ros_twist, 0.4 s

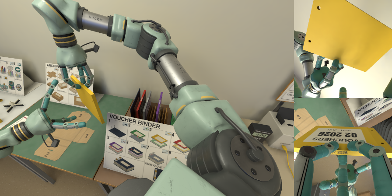R 550 -219 433, 0 0 -100, -82 57 0, 18, tips 0 -18 147, 15 9 146, -13 7 147. L 539 -158 362, -8 -100 0, 48 -4 -88, 142, tips 0 109 127, 95 -55 129, -95 -55 129. Base. Head -49 40. Camera 84 -64 724, 50 -57 -65, -75 -66 0

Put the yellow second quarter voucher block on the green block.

right_twist: {linear: {x: 0.000, y: -0.002, z: 0.000}, angular: {x: 0.00, y: 0.00, z: 0.00}}
right_gripper: {position: 0.003}
right_thumb: {thumb_x: 0.000, thumb_y: 0.000, thumb_z: 0.000}
right_index: {index_x: 0.000, index_y: 0.000, index_z: 0.000}
right_middle: {middle_x: 0.000, middle_y: 0.000, middle_z: 0.000}
left_twist: {linear: {x: -0.015, y: -0.120, z: -0.005}, angular: {x: -0.02, y: 0.06, z: -0.02}}
left_gripper: {position: 0.142}
left_thumb: {thumb_x: 0.000, thumb_y: 0.000, thumb_z: 0.000}
left_index: {index_x: 0.000, index_y: 0.000, index_z: 0.000}
left_middle: {middle_x: 0.000, middle_y: 0.000, middle_z: 0.000}
cmd_vel: {linear: {x: 0.000, y: 0.000}, angular: {z: 0.000}}
head: {pan: 0.00, tilt: 0.00}
